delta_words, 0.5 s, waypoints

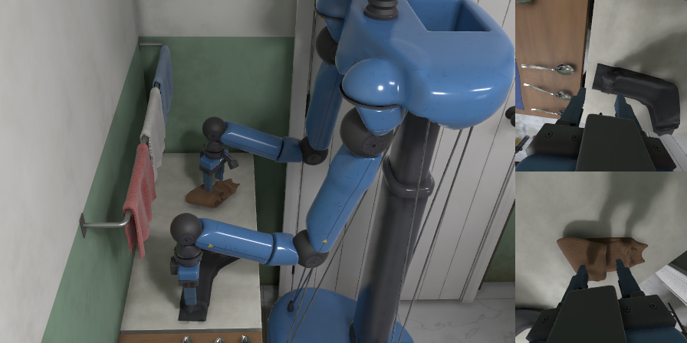R -126 1162 1429, -4 100 7, 53 -4 85, 52. L -151 1129 935, 0 100 0, -3 0 100, 55. Base. Camera 2014, 1 62 79, 100 -2 0

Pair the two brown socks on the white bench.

R left 20 near 30 tipaway 12 ccw 3 tipright 7 L right 0 B500500500
